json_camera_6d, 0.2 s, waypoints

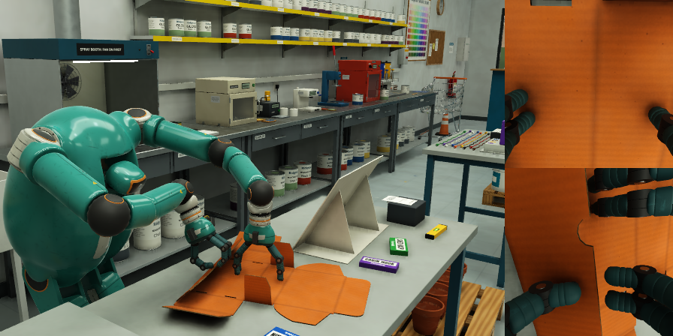R -99 277 1414, 43 90 3, 82 -38 -43, 19, tips 0 -15 127, 12 21 131, -12 21 131. L 17 297 1457, -2 97 23, 94 10 -33, 111, tips 0 66 145, 12 -64 146, -12 -60 147. Base. Camera 1438, 1 -97 -23
{"right": {"position": [-0.099, 0.277, 1.414], "rotation": [0.372, -0.210, 0.904, 0.823, -0.377, -0.426], "gripper": 0.019, "thumb": [0.000, -0.015, 0.127], "index": [0.012, 0.021, 0.131], "middle": [-0.012, 0.021, 0.131]}, "left": {"position": [0.017, 0.297, 1.457], "rotation": [0.348, -0.203, 0.915, 0.937, 0.100, -0.334], "gripper": 0.111, "thumb": [0.000, 0.066, 0.145], "index": [0.012, -0.064, 0.146], "middle": [-0.012, -0.060, 0.147]}, "base": [0.000, 0.000, 0.000]}

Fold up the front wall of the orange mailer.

{"right": {"position": [-0.092, 0.292, 1.414], "rotation": [0.371, -0.210, 0.904, 0.822, -0.378, -0.425], "gripper": 0.026, "thumb": [0.000, -0.023, 0.131], "index": [0.012, 0.021, 0.131], "middle": [-0.012, 0.021, 0.131]}, "left": {"position": [0.012, 0.314, 1.463], "rotation": [0.351, -0.216, 0.911, 0.936, 0.092, -0.339], "gripper": 0.108, "thumb": [0.000, 0.060, 0.146], "index": [0.012, -0.064, 0.146], "middle": [-0.012, -0.069, 0.146]}, "base": [0.000, 0.000, 0.000]}
